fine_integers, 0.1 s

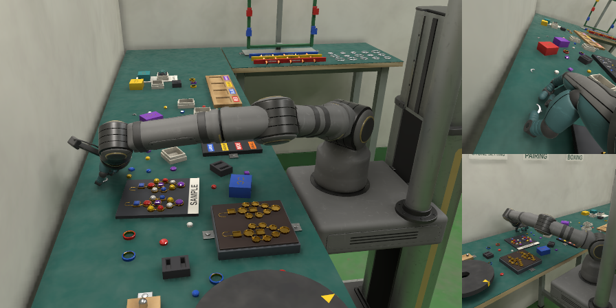R 646 -15 4, 46 -17 -87, -35 -94 0, 13, tips 14 21 90, 14 58 91, 6 37 62. Base. Camera 465 894 504, -12 -89 -45, -99 14 0
64579,-1516,379,29115,-5200,7667,1342,1393,2129,9026,1414,5789,9128,556,3673,6215,0,0,0

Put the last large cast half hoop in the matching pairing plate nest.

64676,-1556,-64,29121,-5199,7684,1359,1388,2110,9027,1373,5788,9118,556,3674,6226,0,11,0
